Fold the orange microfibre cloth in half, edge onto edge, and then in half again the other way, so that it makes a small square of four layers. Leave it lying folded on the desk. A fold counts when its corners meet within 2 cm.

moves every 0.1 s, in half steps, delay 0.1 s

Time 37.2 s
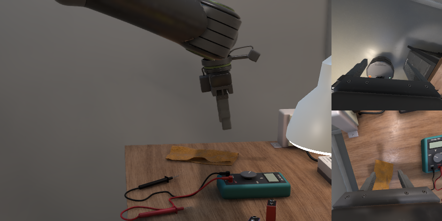C514 R535587566515599501512499401058e521523493 L374562587500600500598500522110e354532521

R477480508502442499494
R477484508503442497500
R477488508502442499495
R476488510502442499500
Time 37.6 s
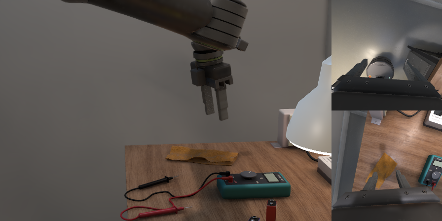C514 R530584569515598509554500416047e523520490 L374562587500600500598500522110e354532521

R476490510502442499495
R475494507502442499500
R475494507505444497500
R480496504502454499500
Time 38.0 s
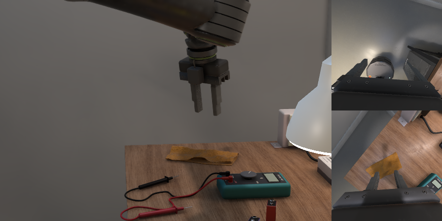C514 R524582572510598517585500448042e524518489 L374562587500600500598500522110e354532521

R487496502502468499500
R491498502502482501500
R496498499500494500497
hold
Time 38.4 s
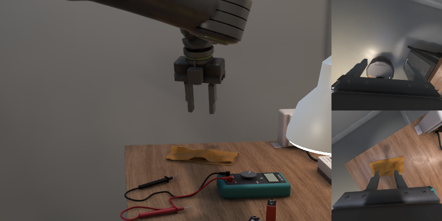C514 R522582573506598520594501467042e524518489 L374562587500600500598500522110e354532521

hold
hold
hold
hold
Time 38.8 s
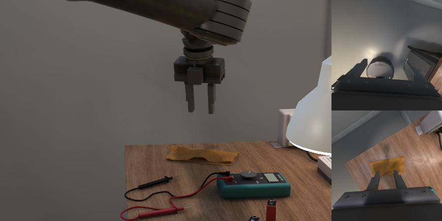C514 R522582573507598520594500467039e524518489 L374562587500600500598500522110e354532521

hold
R521508494497496503500
R545524488491492508500
R560542487489490509500
R567556486486488511500
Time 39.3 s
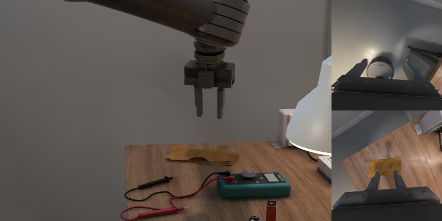C514 R531588571501599515596503471039e522521491 L374562587500600500598500522110e354532521

R555572489489490509500
R536582492493494504500
R515572492496496501500
R502552494
